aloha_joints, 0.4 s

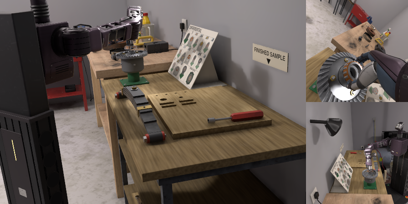R joints 90 3 -73 43 85 -66 -11, 648 74 200, -2 0 -100, 64 77 -1, 59, tips 13 4 104, 20 76 105, 6 76 105, -9 36 47, -18 35 43. Torso joints 646. Base. Camera -858 -1203 514, 76 58 -31, 59 -80 -7
[1.569, 0.050, -1.281, 0.759, 1.488, -1.146, -0.200, 0.74, 0.013, 0.004, 0.104, 0.020, 0.076, 0.105, 0.006, 0.076, 0.105, -0.009, 0.036, 0.047, -0.018, 0.035, 0.043, 0.646, 0.000, 0.000, 0.000]

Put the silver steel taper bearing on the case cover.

[1.551, 0.040, -1.279, 0.736, 1.483, -1.132, -0.219, 0.56, 0.013, 0.024, 0.103, 0.019, 0.068, 0.106, 0.006, 0.066, 0.104, -0.009, 0.035, 0.047, -0.018, 0.034, 0.044, 0.646, 0.000, 0.000, 0.000]
